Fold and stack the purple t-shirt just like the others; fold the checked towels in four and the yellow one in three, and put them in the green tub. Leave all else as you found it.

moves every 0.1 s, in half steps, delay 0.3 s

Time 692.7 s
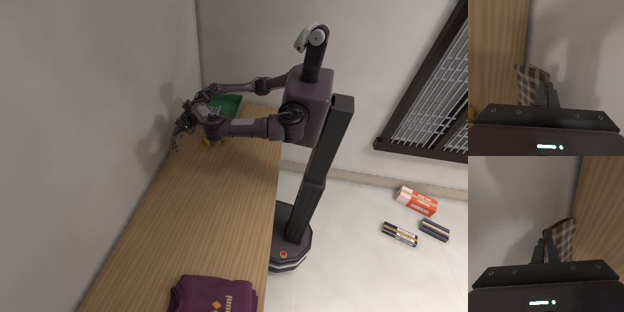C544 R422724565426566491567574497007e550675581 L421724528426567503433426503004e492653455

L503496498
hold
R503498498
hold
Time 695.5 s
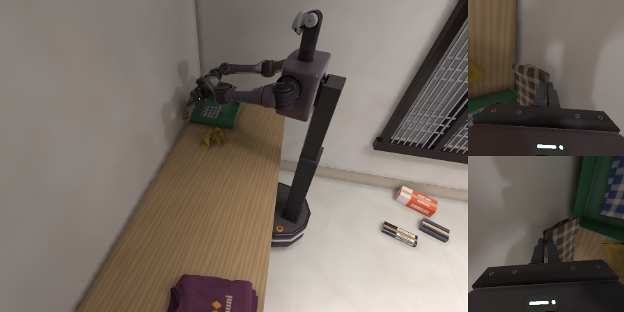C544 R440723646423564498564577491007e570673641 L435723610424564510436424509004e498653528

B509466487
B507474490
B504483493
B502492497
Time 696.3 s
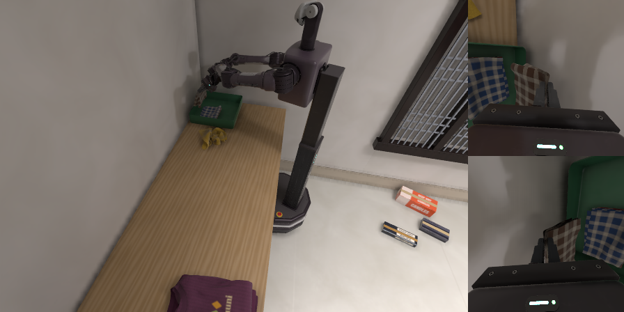C544 R453723681423564503563577487007e582673667 L446723644425564515437423513004e504653558

hold
hold
hold
hold
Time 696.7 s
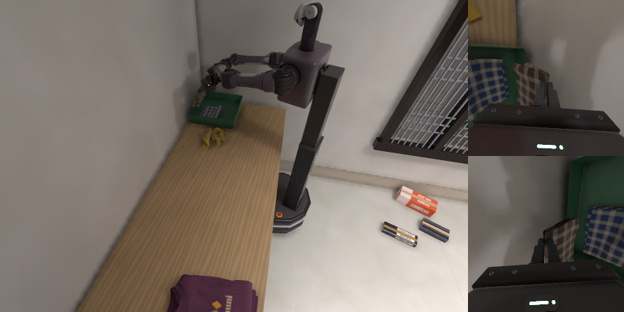C544 R453723680423564503563577487007e582673667 L446723644425564515437424513004e504653559

hold
hold
hold
hold
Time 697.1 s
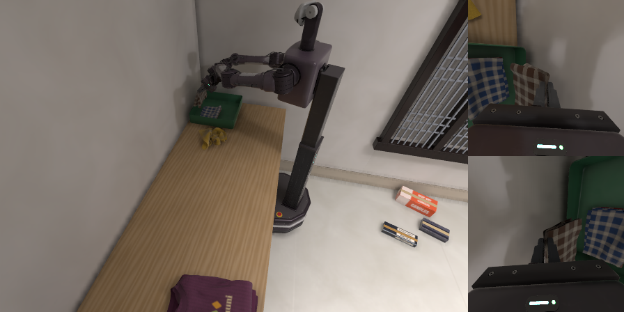C544 R453723680423564503563577487007e582673667 L446723644425564515437423513004e504653559

hold
hold
hold
hold
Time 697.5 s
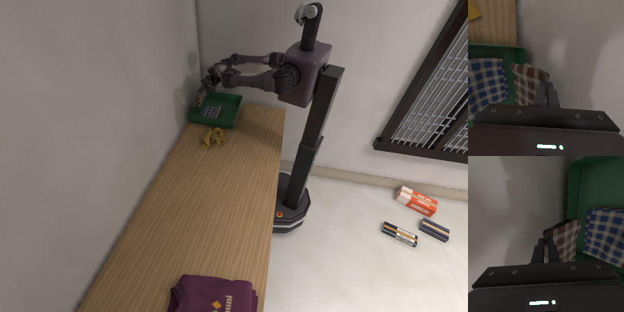C544 R453723680423564503563577487007e582673667 L446723644425564515437423513004e504653559

hold
hold
hold
hold
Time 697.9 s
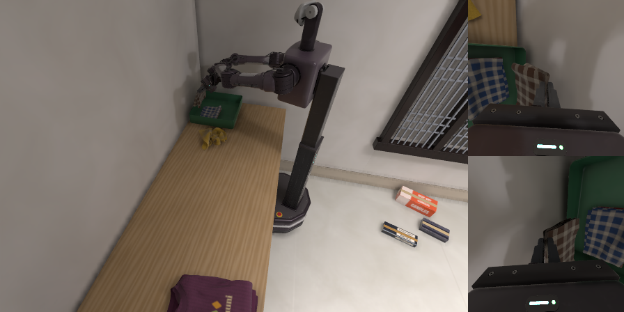C544 R453723680423564503563577487007e582673667 L446723644425564515437423513004e504653559

hold
hold
hold
hold
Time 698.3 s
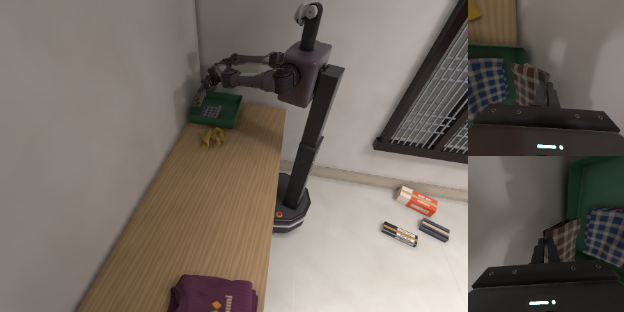C544 R453723680423564503563577487007e582673667 L446723644425564515437423513004e504653559

hold
hold
hold
hold
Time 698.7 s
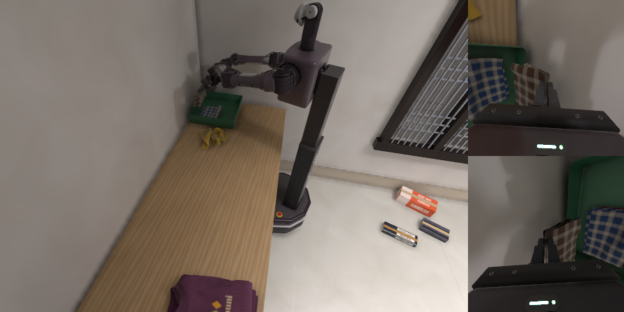C544 R453723680423564503563577487007e582673667 L446723644425564515437423513004e504653559

hold
hold
hold
hold
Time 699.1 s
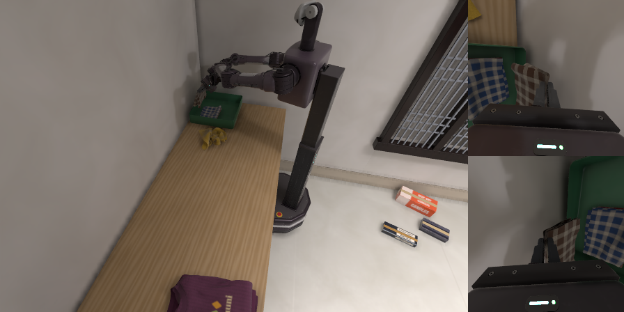C544 R453723680423564503563577487007e582673667 L446723644425564515437423513004e504653559

R503502497 L503502497
R503514497e489512494 L503514497e504520507
R503532497e490530496 L503532497e504536507
R503544497e490540493 L502546496e504546507
R501546499e489538491 L500546497e507546507
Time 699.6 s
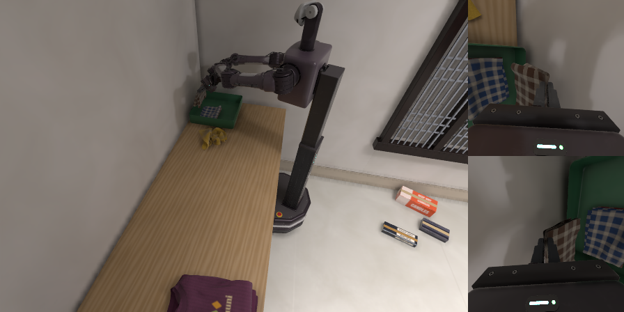C544 R453724680423564503563577487007e582675667 L446724644425564515437423513004e504655559

R503544497e489536491 L503544497e506544506
R503536497e492534494 L503536497e504540507
R503532497e490534496 L502534496e503540506
R503534497e490536496 L502536496e503542506
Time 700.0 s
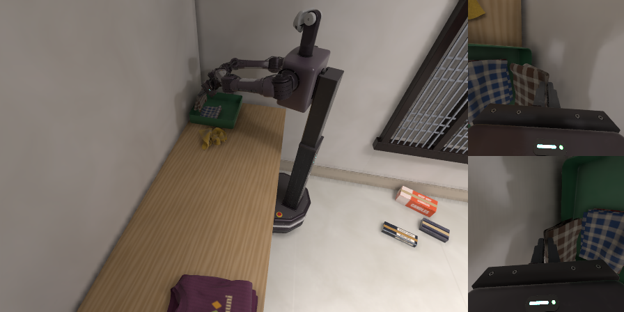C544 R453734680423564503563576487007e582684666 L446734644425564515437424513004e504664559

R503530497e492536497 L502532496e503542506
R503518497e492526497 L503516497e501528504
L503502497
hold
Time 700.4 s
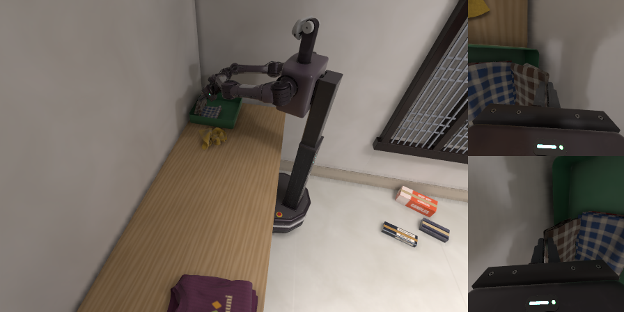C544 R453743680423564503563577487007e582693667 L446743644425564515437424513004e504673559

hold
hold
hold
hold
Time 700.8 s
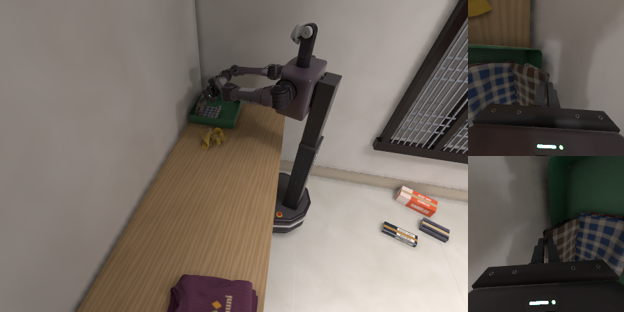C544 R453744680423564503563577487007e582695667 L446744644425564515437423513004e504674559

hold
L500498497
R500498500 L496500498501500501500
R494500503500502503500 L492502500
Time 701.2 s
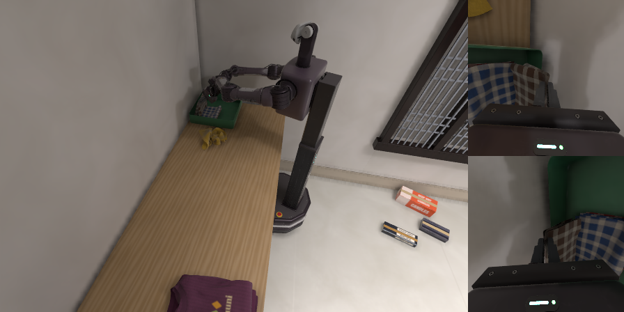C544 R453744680423564503563577487007e582695667 L446744644425564515437424513004e504674559

R487504504503502506500 L484506504501502504500
R481508507503500506500 L480508505501500507500
R481512507500500506500 L483512505503500506500
R490514504501500504500 L490516504501500504500
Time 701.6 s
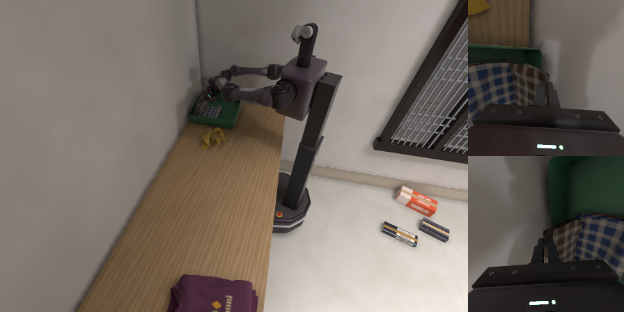C544 R452745681422563504562577487007e581694666 L444745645424564516438423513004e505675560

R504518499 L501520499
R513520496500500500500 L513520496500500500500
R521524493499500496500 L520522492499500496500
R526524492500500494500 L526526492500500494500
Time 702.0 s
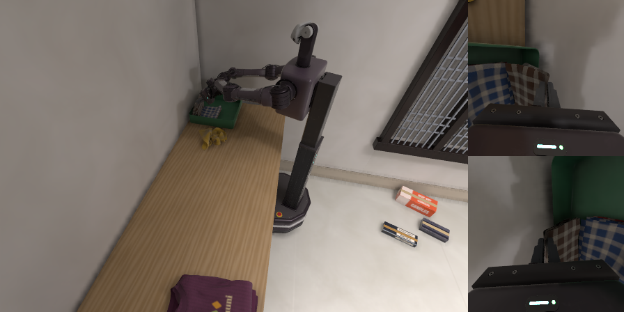C544 R448748683420560504559580488007e578694663 L440748646422561516441421512004e507677562

R530524491500500494500 L530526491500500494500
R536526491497500494500 L531524489499500493500
R538524491497500494500 L537524490499500493500
R543524490500500494500 L543524490500500494500
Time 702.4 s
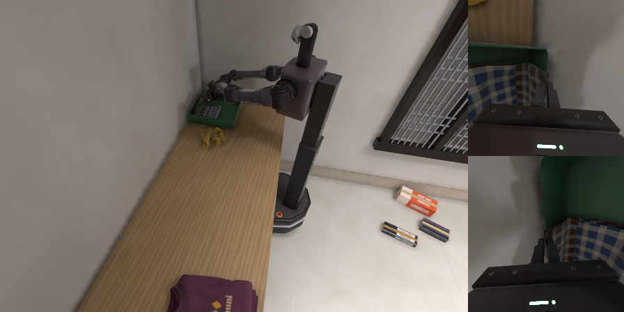C544 R452754682422563504562578487007e581697664 L445754646424563516438422513004e507680561

R543522490500500494500 L541522488499500496500
R541522488497500494500 L540524487497500494500
R537524490499500496500 L538524488
R536524491499500496500 L534524490499500496500
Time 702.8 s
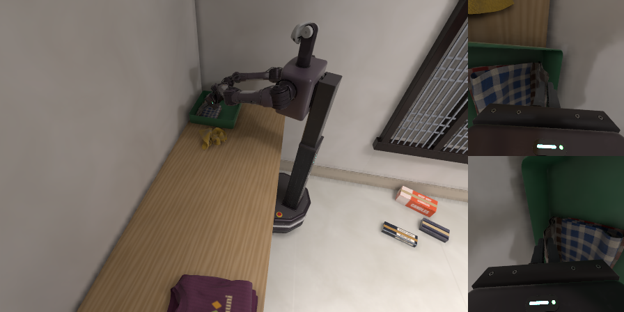C544 R461760680425566504565575487007e589701667 L453760644427567516435425513004e507682559

R533522491499500496500 L534524490500500494500e508510506
R534524492 L534522492
R533524491500500497500 L533522491500500497500
R533524491500500494500 L531524489499500496500
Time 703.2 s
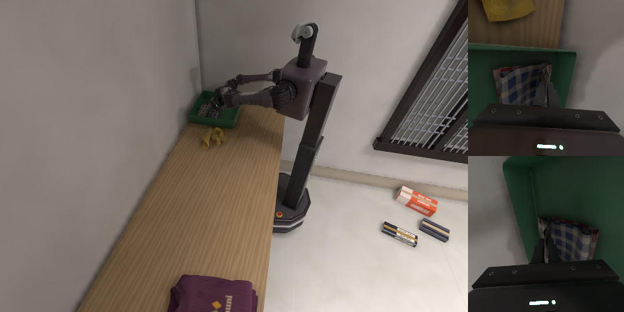C544 R469765678428569502568572485007e595704668 L461766642430570515432428515004e508685559

R528520492 L527520491
R524516494 L523516492
R517510495 L517512495
R509506495 L510506496
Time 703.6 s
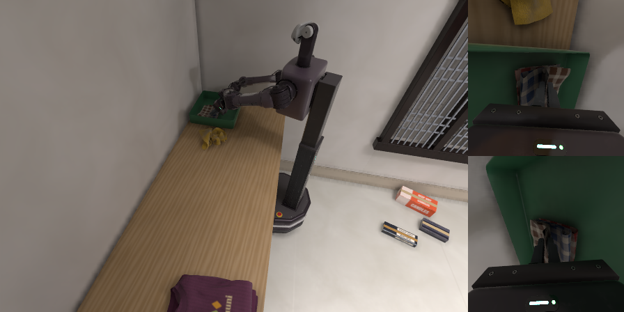C544 R475771677430571502570570485007e600706669 L468771641432572515430430515004e509688558

L504502496
R503500497
hold
hold
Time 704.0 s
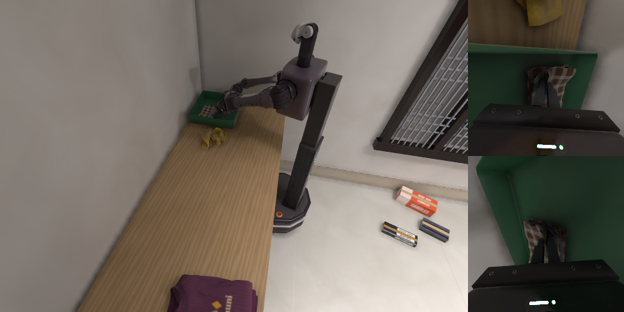C544 R478774676430571502570570485007e602707669 L471774640432572515430430515004e510689558

hold
hold
R501496499500500500507 L500496497500500497510
R503496497500500500515 L502496496500500497518
R503494497 L502494496
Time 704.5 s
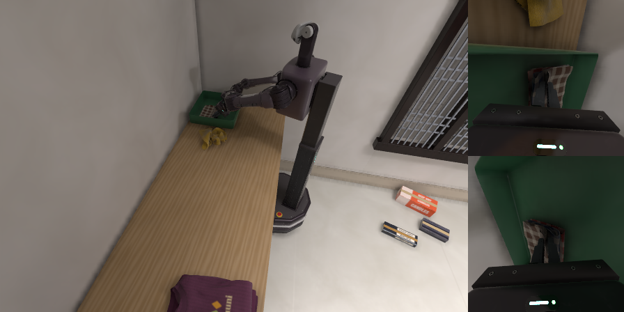C544 R478774676430571502570570485007e602707669 L471774640432572515430430515004e509689558

R503494497501500499517 L504494496501500501520
R504492496 L506494497
R507492496500500500500 L507494496
R511494497 L510494496
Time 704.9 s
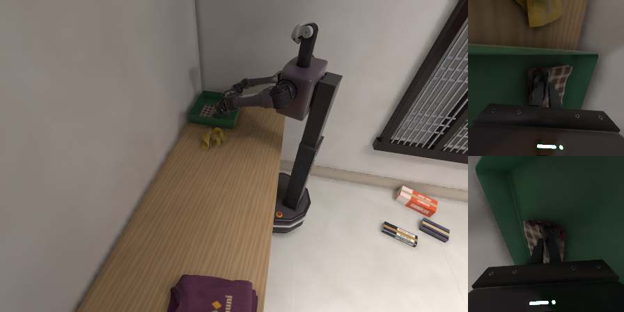C544 R479773676430571502570570485023e602707670 L471773640432572515429431515024e509689558

R514492498 L511494495
R521488499 L519490493
R528482498 L523482492
R528474495 L526474492
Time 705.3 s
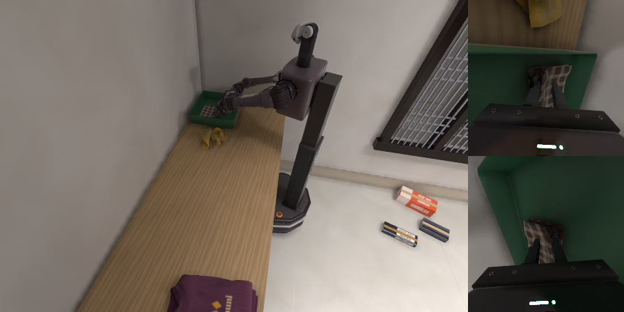C544 R481772676430571502570570485024e605707671 L473772640432572515430431515024e509689557

R524468496 L526466492499498499503
R511462495 L521460491499498496500
R499458493499502501503 L514454486499500493506e492492494
R485448487498504504500 L509442475497500489500e486486488
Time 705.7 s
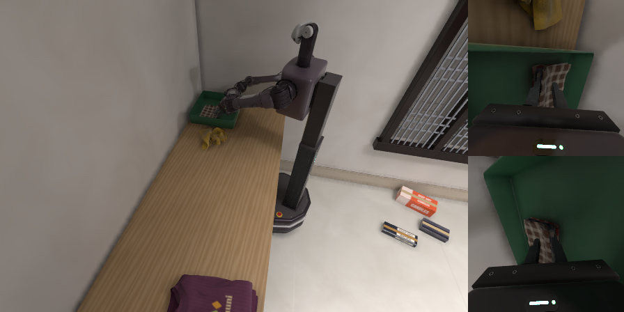C544 R487767676430571503570570485024e611706674 L478767639432572515429431515024e508690555

R478444482498504504500 L505432465496500484505
R475446485498504504500 L500438456496500484500
R478454491498504504500 L496452452498500483503e478480468
R482460498500502506500 L491466447500500483500e473470460
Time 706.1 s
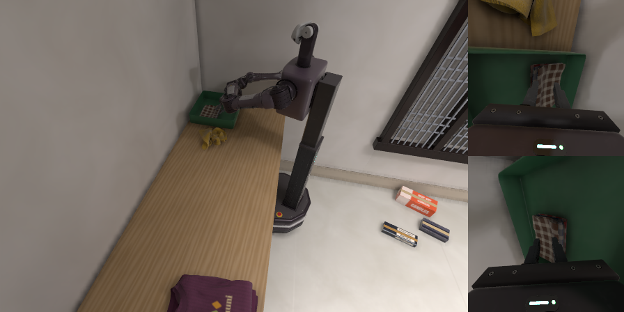C544 R484756674428570503568571483027e611705675 L480755634439578514424437516034e505688551

R483464500501500504500 L487476443502502482503e469466444
R483466500501500504500 L482480437502502482500e468462431
R482464501501500507500 L476480432502502482503e471454426
R484470501 L471484423503502480500e476448420
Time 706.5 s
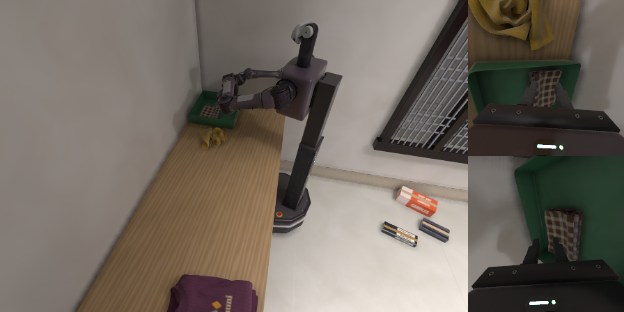C544 R479748674426567504566573482027e608703675 L478747623450585514416448517040e499683541

R487472501501502504500 L465486417503502480504e481442410
R486474502501502504500 L461488410503502480500e491444409
R486476502501500504500 L458490407502502482500e501464408
R489482503501500504500 L460494411502502482500e509482420
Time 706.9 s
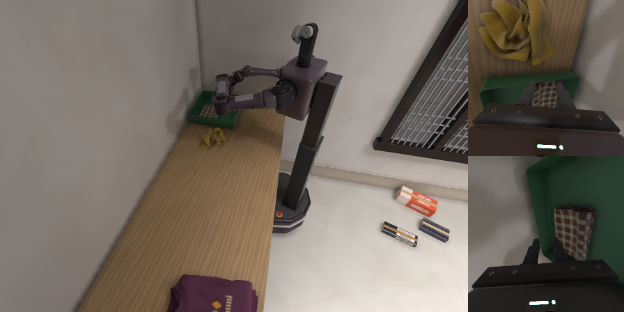C544 R475741674424564505563576482027e605702675 L472743607462591516410460517047e493671522

R492488500501500504500 L462496423502502484503
R494492500501500504500 L470496443502500490500
R497496500500500503500 L482500464500500494500
L493500484
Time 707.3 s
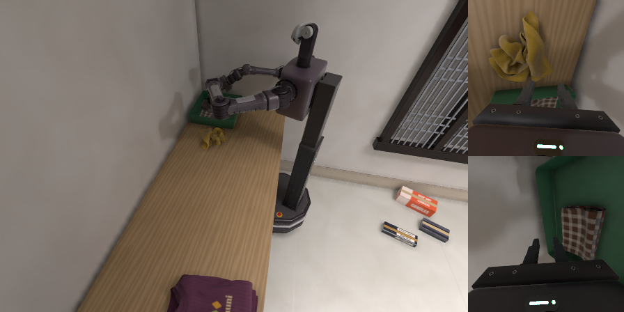C544 R472737675422562506560578482027e604701675 L462742587475595519406472518050e495665503

hold
hold
R503498500
hold
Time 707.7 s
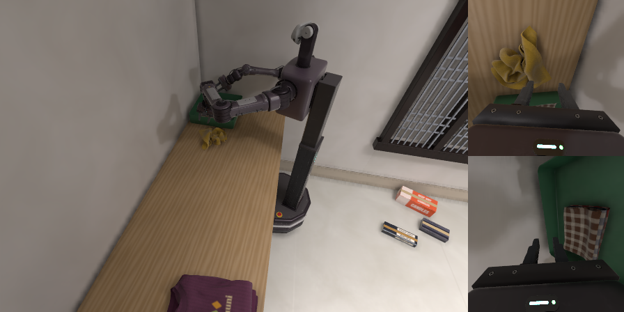C544 R472737675421561506559578482027e603701675 L459742583478596519405474518050e496665499

hold
R504498502 L504498502
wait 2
L503498500
hold
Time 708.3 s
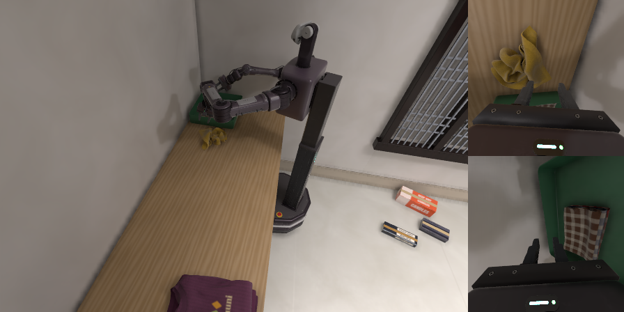C544 R472737675421561506559578482027e604701675 L460742583478596519405474518050e496665500

hold
L500504506499502499500
L497512514497502497500
L492526527494504494500
L489538541493506493497
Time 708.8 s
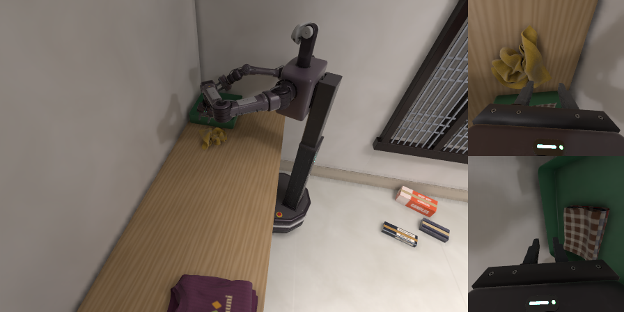C544 R472737675421561506559578482027e604701675 L460742584478596519405475519050e496665501

L486548549490508490500
L486554552489508488500
R503498500 L486554549488508490500
L488552542488510490500
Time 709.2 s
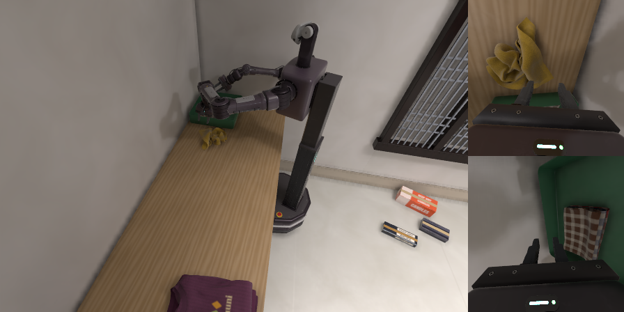C544 R472737675421561506559578482027e604701675 L457751592485598514405482524050e493668515

L492550530489510488500
L497546520489508488500
L500542511490506493500
L501538504494504497500
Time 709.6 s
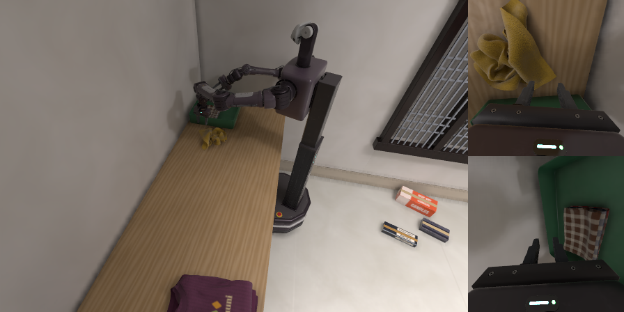C544 R472737675421561506559578482027e604701675 L454763602496600505406494532047e496673538

L503538497
L504538496500500500500
L506536497e540524556
L507530499e538522549
